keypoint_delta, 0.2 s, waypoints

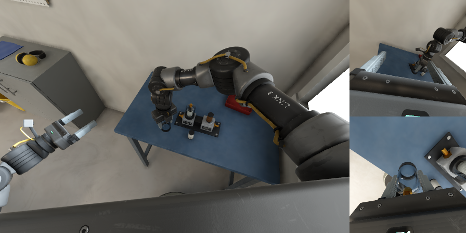R -48 652 395, 0 100 0, 82 0 57, 52. L -340 470 308, 63 7 77, 76 -24 -60, 110. Camera 753, 0 83 56, 100 0 0

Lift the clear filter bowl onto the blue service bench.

R502527500503501511493501490 L500500500
